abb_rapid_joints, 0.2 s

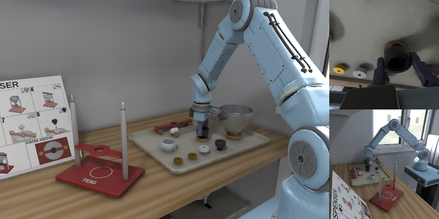R joints 24 46 7 96 -20 45 -48, 577 -177 47, 0 0 -100, 41 -91 0, 48. Torso joints 553. Base. Camera -119 508 441, 77 -57 -30, -59 -81 1
MoveAbsJ [23.7,45.9,7.3,96.3,-19.9,44.9,-48.2], vmax, fine, tool0;
g_MoveTo 47.6;
Set_torso [553.0];
Set_base [0.0,0.0,0.0];

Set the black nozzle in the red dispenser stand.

g_MoveTo 37.4;
Set_base [0.0,0.1,0.0];
